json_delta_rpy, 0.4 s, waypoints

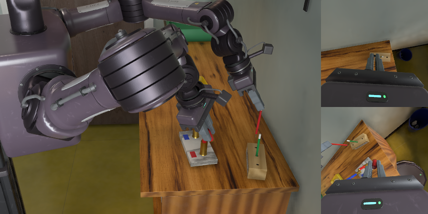R 434 -194 191, 41 4 -91, -70 -63 -34, 13. L 633 -118 191, 44 -28 -85, -53 -85 1, 5. Base. Camera 56 -864 740, 30 80 -53, 94 -34 1

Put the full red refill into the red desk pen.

{"right": {"position": {"x": -0.1, "y": 0.7, "z": 0.1}, "grip": 0.00}, "left": {"position": {"x": -72.7, "y": 23.2, "z": 61.5}, "rotation": {"roll": -0.8, "pitch": -0.3, "yaw": -6.4}, "grip": 0.06}}
